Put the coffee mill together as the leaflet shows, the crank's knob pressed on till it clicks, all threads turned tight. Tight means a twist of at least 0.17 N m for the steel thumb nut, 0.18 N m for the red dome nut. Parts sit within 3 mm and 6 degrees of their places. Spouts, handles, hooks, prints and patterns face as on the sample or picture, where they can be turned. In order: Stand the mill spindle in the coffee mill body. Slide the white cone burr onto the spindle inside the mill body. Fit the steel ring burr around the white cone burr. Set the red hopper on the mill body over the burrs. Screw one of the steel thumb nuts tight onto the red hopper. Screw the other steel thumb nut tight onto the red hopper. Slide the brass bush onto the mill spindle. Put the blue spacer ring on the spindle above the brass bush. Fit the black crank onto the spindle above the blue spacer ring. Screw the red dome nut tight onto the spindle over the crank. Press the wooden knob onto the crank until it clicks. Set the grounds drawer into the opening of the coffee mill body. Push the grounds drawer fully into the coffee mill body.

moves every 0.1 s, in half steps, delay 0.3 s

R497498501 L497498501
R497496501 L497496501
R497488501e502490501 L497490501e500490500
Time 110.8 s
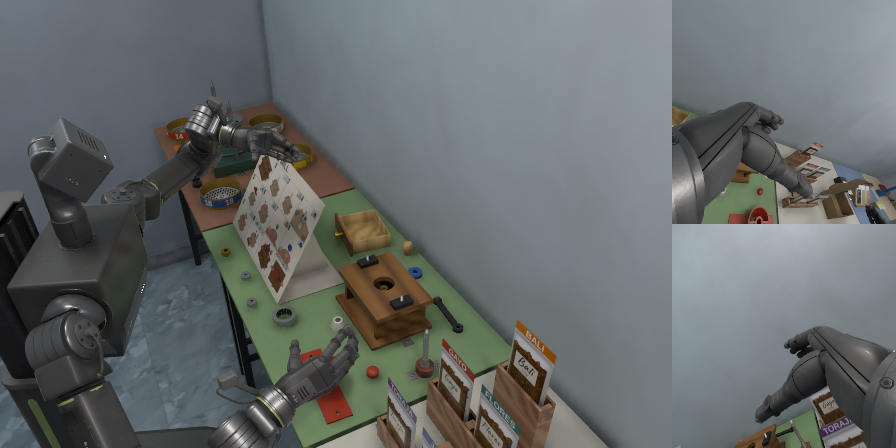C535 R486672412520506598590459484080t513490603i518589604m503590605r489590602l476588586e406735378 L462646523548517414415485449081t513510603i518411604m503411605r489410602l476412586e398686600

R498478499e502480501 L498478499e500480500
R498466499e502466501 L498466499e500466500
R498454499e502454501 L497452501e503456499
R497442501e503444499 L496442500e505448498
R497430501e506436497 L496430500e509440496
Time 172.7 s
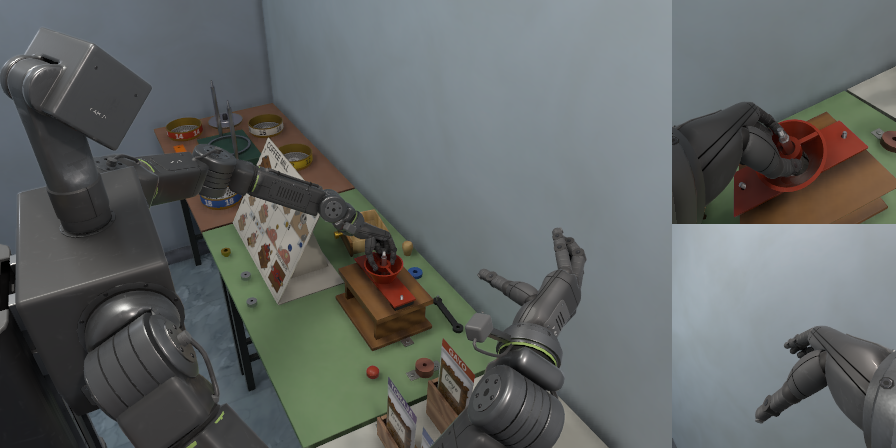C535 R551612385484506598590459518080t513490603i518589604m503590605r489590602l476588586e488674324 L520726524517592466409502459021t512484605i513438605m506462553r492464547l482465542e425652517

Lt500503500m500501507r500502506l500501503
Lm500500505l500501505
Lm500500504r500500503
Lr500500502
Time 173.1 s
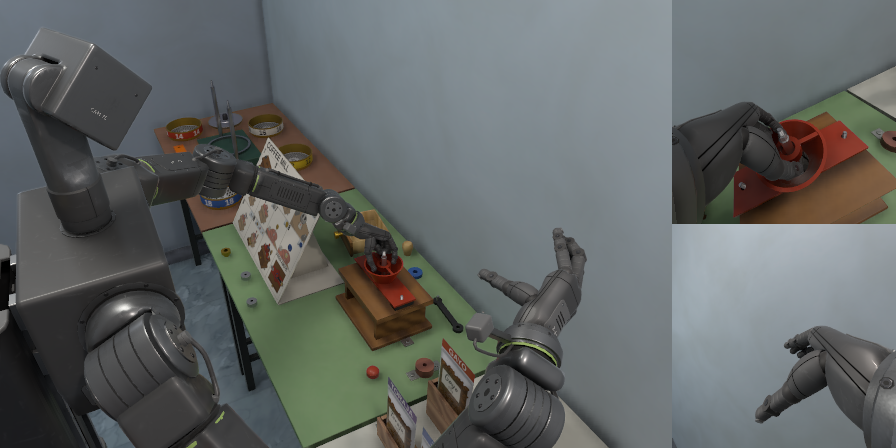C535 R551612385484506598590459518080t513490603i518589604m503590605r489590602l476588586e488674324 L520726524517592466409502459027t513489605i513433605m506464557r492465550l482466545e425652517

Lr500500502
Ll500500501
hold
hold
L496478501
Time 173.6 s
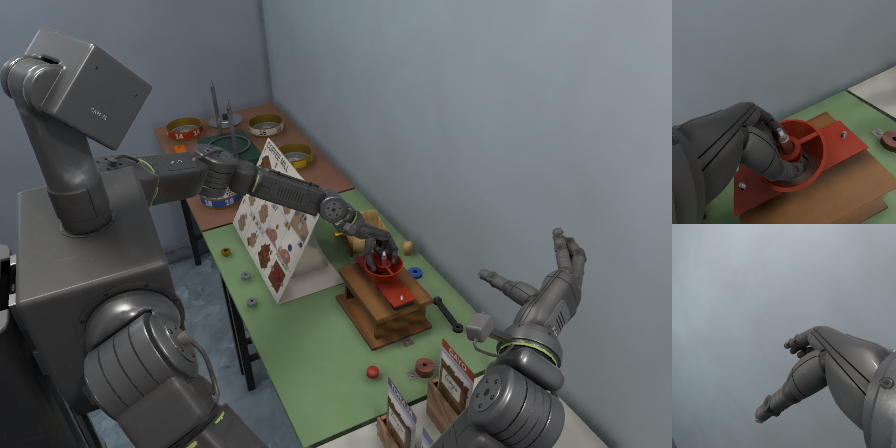C535 R551612385484506598590459518080t513490603i518589604m503590605r489590602l476588586e488674324 L520726524517592466409502459028t512489605i513433605m506464562r492466555l482467549e425652517

L494458505
L494442505
L495440504
L494456502
L497472500
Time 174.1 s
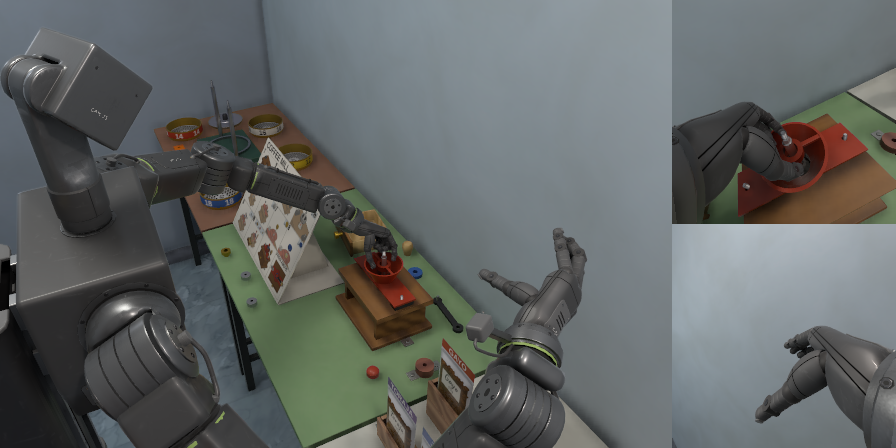C535 R551612385484506598590459518080t513490603i518589604m503590605r489590602l476588586e488674324 L520722525517592466409502459028t512489605i513433605m506464562r492466555l482467550e424650518

hold
hold
hold
hold
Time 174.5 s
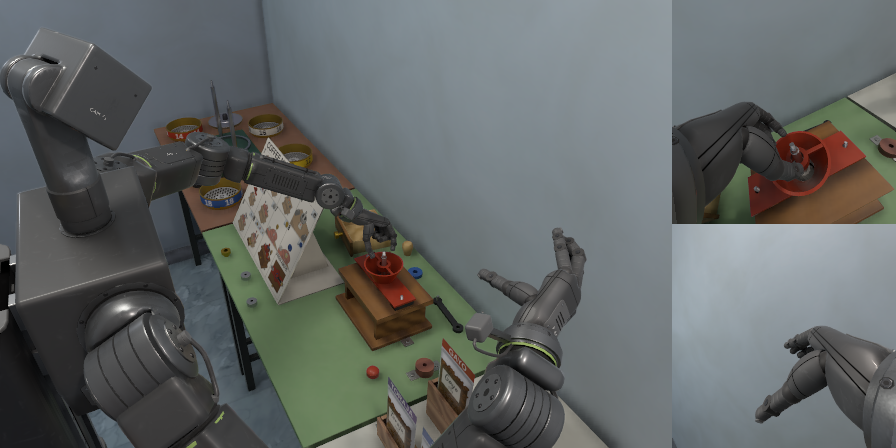C535 R551612385484506598590459518080t513490603i518589604m503590605r489590602l476588586e488674324 L519716525517592466409502459028t512489605i513433605m506464562r492466555l482467550e422646521

Li500499500m500500501
Lt500505500i501493501m499499510
Lt500513500i504485500m498489528
Lt500519499i505484500m499463540
Lt500517498i505485498m500451532
Li504491498m501462516
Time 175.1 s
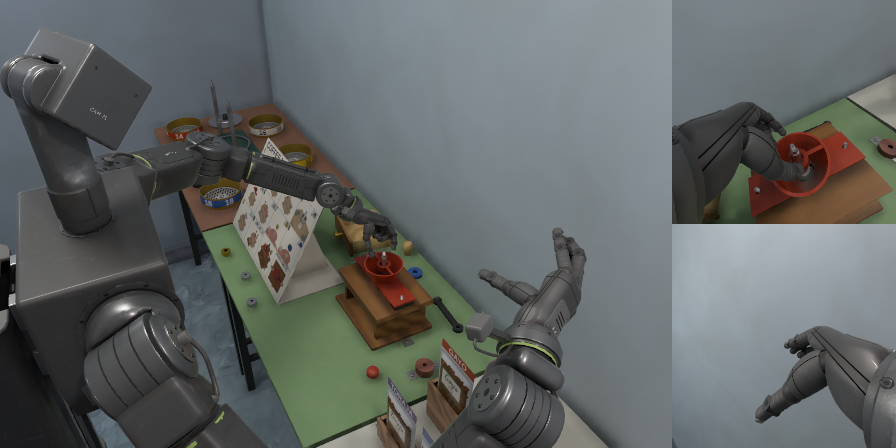C535 R551612385484506598590459518080t513490603i518589604m503590605r489590602l476588586e488674324 L519716525517592466409502459032t512491605i513429606m505464568r492466555l482467550e422646521

Lm501476502
Lm501490499
hold
hold
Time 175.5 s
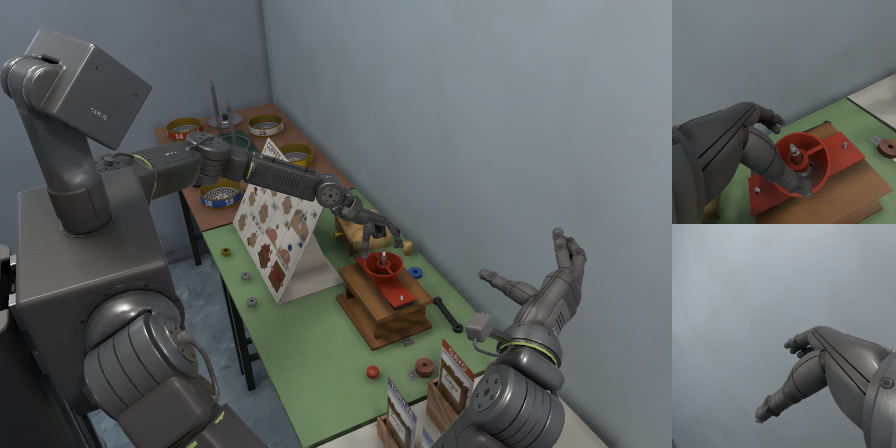C535 R551612385484506598590459518080t513490603i518589604m503590605r489590602l476588586e488674324 L519716525517592466409502459081t512509603i519412604m505418606r492466555l482467550e422646521

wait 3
L483486501504504502500t500495501i500504501m500502500
L467472505510508502500t500488501i500511501m500508500
L438454511518514503500t500484501i500516501m500513500
L411446510527520504500t500486500i500513500m500513500e422442535
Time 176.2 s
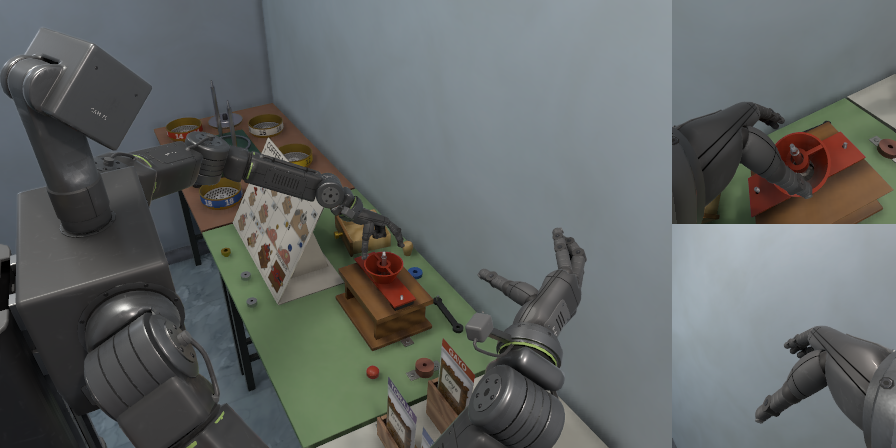C535 R551612385484506598590459518080t513490603i518589604m503590605r489590602l476588586e488674324 L519716525517592466409502459081t512510603i520411604m505410605r492466555l482467550e422646521

L386456505531522505500t500488500i500512500m500513500e400444533
L370478495535524507500t500493500i500506500m500512500
L362508486533524508500t500495500i500505500m500505500
L364530482532524507500i500503500m500505500
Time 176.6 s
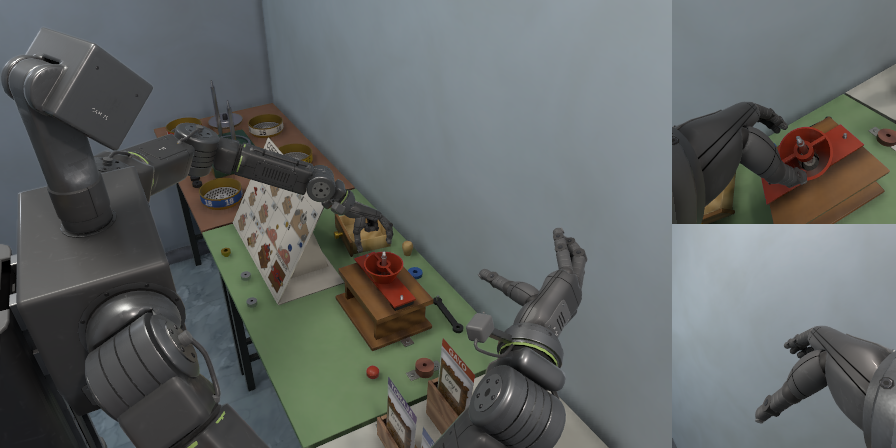C535 R551612385483506598590459518080t513490603i518589604m503590605r489590602l476588586e488674324 L512711527514595472407504464059t512495604i520426605m505422605r492466555l482467550e415641524

L367550480529522507500t500495500m500501500
L371562481526522506500t500499500m500502500
L375572486525520508500t500497500i500502500m500502500
L379578490524520506500t500502500i501500500m500501500
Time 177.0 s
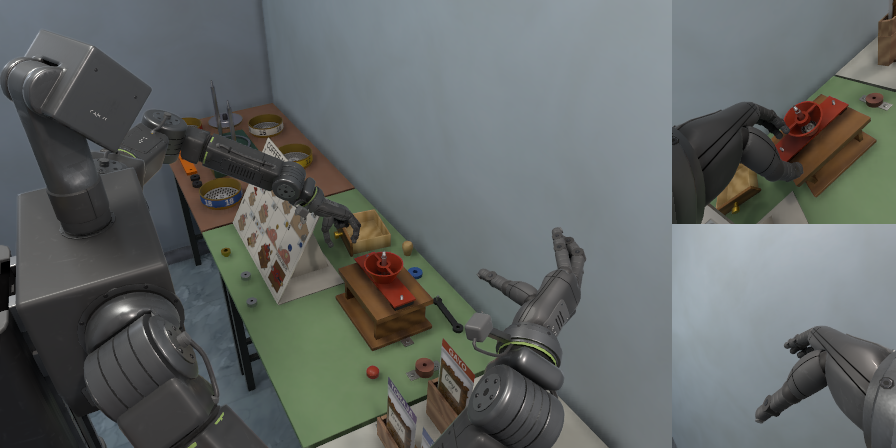C535 R551612385483506598590459518080t513490603i518589604m503590605r489590602l476588586e489675324 L492710527509599489403506477043t512488604i520433605m505432605r492466555l482467550e398635528

L381584496522518505500
L385586501522518505500i500499500
L386590508522516505500
L391592514521516506500
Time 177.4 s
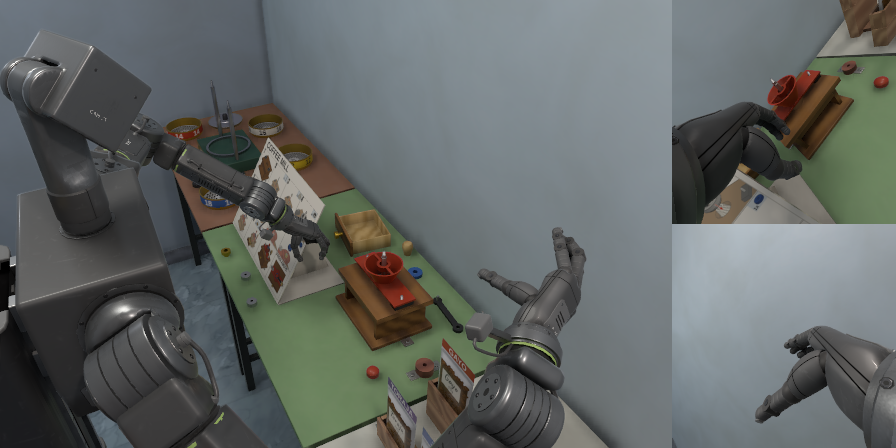C535 R551612385483506598590459518080t513490603i518589604m503590605r489590602l476588586e489675324 L473720525505600503401505488038t512485604i520435605m505434605r492466555l482467550e385636527

L392594521520516504500
L395594524520516504500
L396594526520514504500
L400590525520514504500
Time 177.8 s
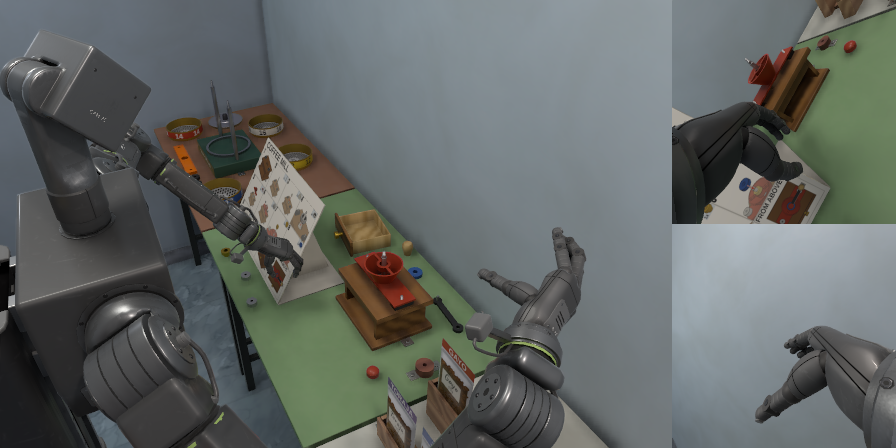C535 R551612385484506598590459518080t513490603i518589604m503590605r489590602l476588586e489675324 L456734527503599514400504497041t512487604i520434605m505434605r492466555l482467550e378638525

L415576520517512504500
L432558516513510502500e482534482
L455536509
hold
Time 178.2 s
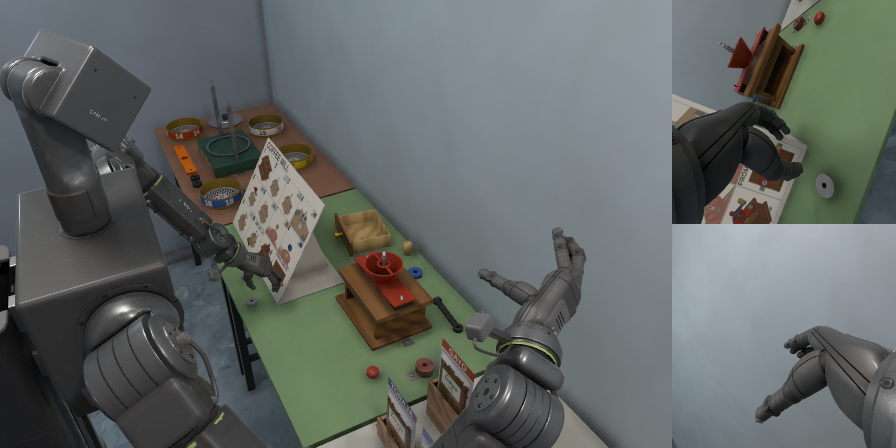C535 R551612385484506598590459518080t513490603i518589604m503590605r489590602l476588586e489675324 L440748532503597524400502505041t512487604i520434605m505434605r492466555l482467550e374644522

hold
hold
hold
hold
